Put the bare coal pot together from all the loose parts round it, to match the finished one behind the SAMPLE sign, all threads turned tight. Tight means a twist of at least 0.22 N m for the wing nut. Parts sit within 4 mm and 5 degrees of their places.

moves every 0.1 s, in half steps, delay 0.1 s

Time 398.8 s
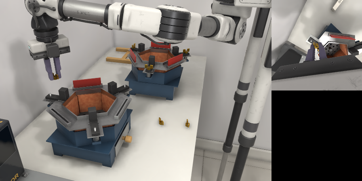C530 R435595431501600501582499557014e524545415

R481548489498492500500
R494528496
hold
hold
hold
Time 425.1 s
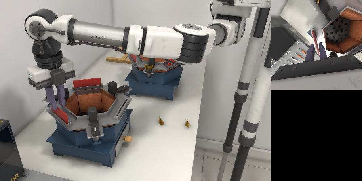C530 R446599401501600500573499568016e535555404

R535450570500494500500
R547476597500492500500e541472481
R554494612500492500500e537474483
R561504620500492498500
R561508624502492498500
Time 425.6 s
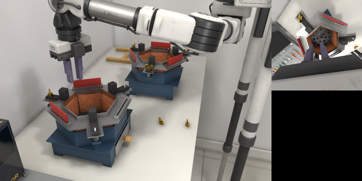C530 R457590423500600499569501572022e542547401

R561508626502492500500
R561508626502492500500
R563508624502492500500
R563508626502490498500
R561506626502490498500
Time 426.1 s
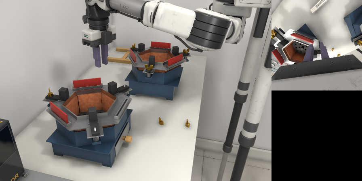C530 R474591455500600499564501577022e545544400

R561506628502492500500
R561508626502492500500
R563508626502492500500e449488540
R563506626502492498500e435500549
R563506626502492498500e430496559
